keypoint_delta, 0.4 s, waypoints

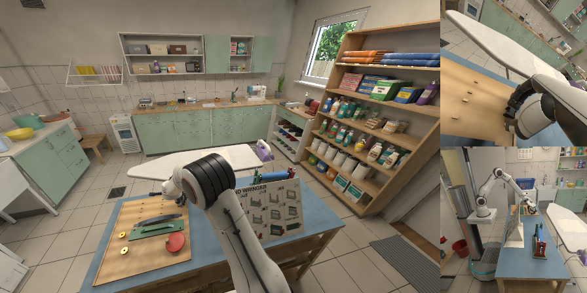R -237 780 602, 0 100 0, 3 0 100, 31, tips 21 40 177, 34 93 178, 9 92 178, -14 57 94, -30 55 84. Base. Camera 816, 0 53 85, 100 0 0

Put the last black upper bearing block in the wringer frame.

R500500500500500512500500489t500506500i500493500m500494500r500500500l500500500 B500500500
